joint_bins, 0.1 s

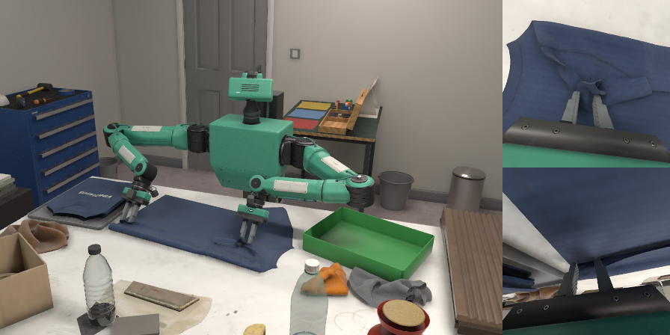R joints 87 78 -100 137 -139 67 -105, 508 -346 824, 63 -5 -77, 9 100 0, 28. L joints 89 48 -99 140 -129 84 -89, 469 155 827, 51 -4 -86, -8 -100 0, 23. Torso joints 495. Base. Camera 1881 745 1687, -87 -35 -35, -38 92 2

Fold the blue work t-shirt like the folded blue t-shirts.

128 130 128 128 129 126 126 89 128 128 128 128 129 128 128 99 128 128 128 128
